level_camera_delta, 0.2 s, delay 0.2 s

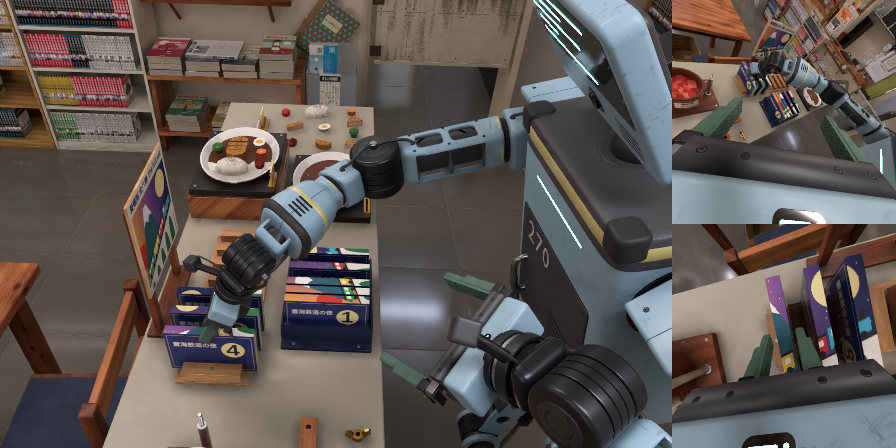R -229 857 706, -45 89 2, 4 0 100, 33. L 111 499 424, -51 42 75, 63 -41 66, 110. Base. Camera 977, 1 64 77, 100 -2 0

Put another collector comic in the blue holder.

R500498500500500500467 L500500500
